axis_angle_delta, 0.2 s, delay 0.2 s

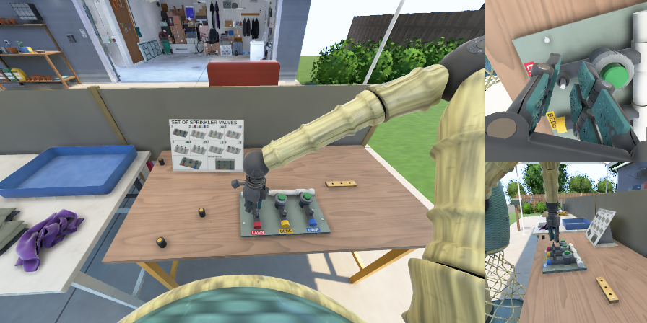R 507 -47 101, 0 0 -100, 88 -48 0, 23. Base. Head 0 41. Camera 134 -1 665, 76 -1 -65, -1 -100 0

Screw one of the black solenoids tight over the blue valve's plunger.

position: 1.0 7.9 0.6; rotation: 0.00 0.01 1.00 32.2; gripper: 5.2
base: 0.0 0.0 0.0
